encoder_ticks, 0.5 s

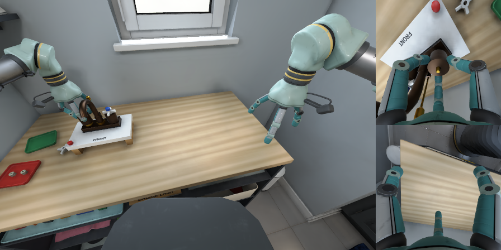R joints 105 54 -83 110 -123 132 100, 439 -282 202, 0 0 -100, 0 100 0, 142, tips 0 -82 147, 71 41 147, -71 41 147. L joints 106 52 -103 66 -116 113 72, 565 442 139, 1 -3 -100, -10 99 -3, 38, tips 0 27 146, 24 -13 146, -23 -13 146. Torso joints 312. Base. Camera 109 0 511, 72 -1 -69, -1 -100 0
3241,2662,1108,3298,643,3556,3184,142,0,-82,147,71,41,147,-71,41,147,3252,2637,875,2800,725,3331,2872,38,0,27,146,24,-13,146,-23,-13,146,312,0,0,2048

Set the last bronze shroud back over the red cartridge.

3241,2662,1108,3298,643,3556,3184,142,0,-82,147,71,41,147,-71,41,147,3232,2642,883,2810,727,3311,2887,23,0,16,142,10,-4,139,-10,-5,140,312,0,0,2048
